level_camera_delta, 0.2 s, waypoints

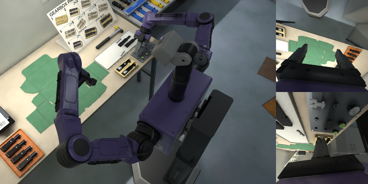R -12 1202 1004, -38 73 -56, 90 15 -41, 1. L -261 950 560, 0 100 0, -57 0 -82, 94. Base. Camera 1260, 0 86 50, 100 0 0

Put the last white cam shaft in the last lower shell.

R478505407569402501502 L500500500 B500500500
